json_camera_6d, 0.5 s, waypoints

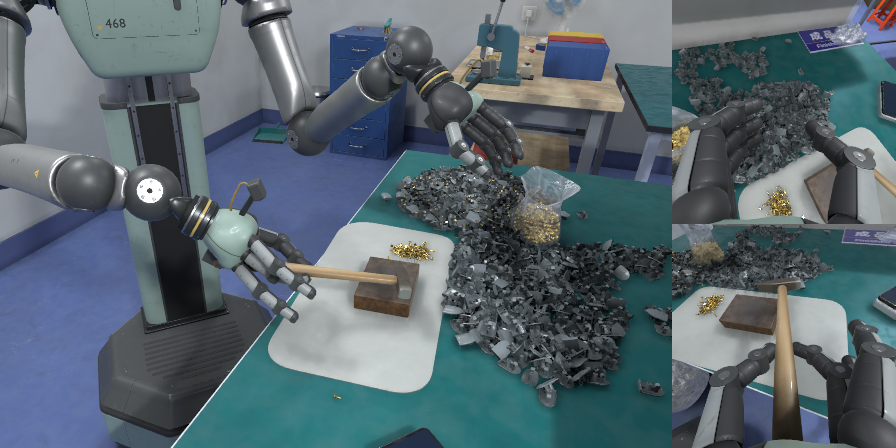R -51 68 741, 85 47 25, 0 47 -88, 13, tips 0 -16 145, 23 78 145, 0 15 146, -23 78 145. L 247 -94 788, 54 82 -19, -70 31 -64, 49, tips 0 34 145, 23 -32 147, 0 -33 147, -23 -33 147. Camera 501, 1 -88 -47
{"right": {"position": [-0.051, 0.068, 0.741], "rotation": [0.531, -0.749, -0.396, -0.002, 0.466, -0.885], "gripper": 0.013, "thumb": [0.000, -0.016, 0.145], "index": [0.023, 0.078, 0.145], "middle": [0.000, 0.015, 0.146], "ring": [-0.023, 0.078, 0.145]}, "left": {"position": [0.247, -0.094, 0.788], "rotation": [0.465, -0.484, -0.742, -0.700, 0.313, -0.642], "gripper": 0.049, "thumb": [0.000, 0.034, 0.145], "index": [0.023, -0.032, 0.147], "middle": [0.000, -0.033, 0.147], "ring": [-0.023, -0.033, 0.147]}}

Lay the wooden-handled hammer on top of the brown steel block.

{"right": {"position": [-0.033, 0.058, 0.802], "rotation": [0.467, -0.794, -0.390, -0.004, 0.439, -0.899], "gripper": 0.000, "thumb": [0.000, 0.002, 0.137], "index": [0.023, 0.078, 0.145], "middle": [0.000, -0.012, 0.133], "ring": [-0.023, 0.078, 0.145]}, "left": {"position": [0.247, -0.095, 0.788], "rotation": [0.465, -0.484, -0.741, -0.699, 0.313, -0.643], "gripper": 0.050, "thumb": [0.000, 0.035, 0.145], "index": [0.023, -0.033, 0.147], "middle": [0.000, -0.033, 0.147], "ring": [-0.023, -0.033, 0.147]}}
